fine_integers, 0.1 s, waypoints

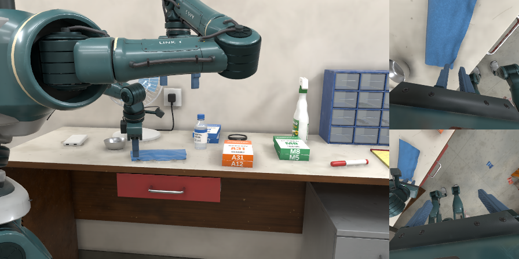R 380 -172 395, 0 0 -100, 0 -100 0, 110. L 417 79 146, 17 21 -96, -59 -76 -27, 23. Base. Camera -247 -827 469, 71 67 -22, 69 -72 1
37953,-17164,39477,31411,-2,11,11000,41705,7891,14623,-27236,9292,-1330,2320,0,0,0

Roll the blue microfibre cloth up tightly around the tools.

37967,-17165,39458,31410,-1,6,11000,45250,6286,15740,-27612,9405,-1165,2320,47,17,-4
